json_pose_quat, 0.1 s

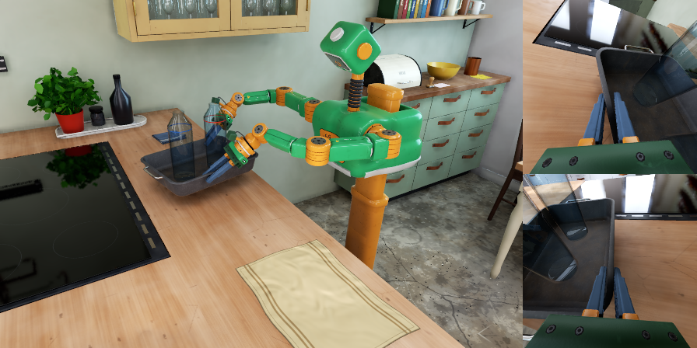R 437 -406 85, 76 27 -59, 18 -96 -20, 12. L 541 -132 86, 77 -21 -60, 3 -93 36, 15. Camera 939 889 669, -45 -76 -47, -87 50 1
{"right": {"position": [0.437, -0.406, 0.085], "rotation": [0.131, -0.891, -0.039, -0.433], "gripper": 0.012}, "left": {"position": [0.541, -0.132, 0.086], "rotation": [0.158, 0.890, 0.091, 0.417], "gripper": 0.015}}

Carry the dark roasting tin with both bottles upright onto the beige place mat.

{"right": {"position": [0.438, -0.387, 0.087], "rotation": [0.136, -0.891, -0.047, -0.431], "gripper": 0.001}, "left": {"position": [0.538, -0.113, 0.090], "rotation": [0.166, 0.887, 0.089, 0.422], "gripper": 0.000}}
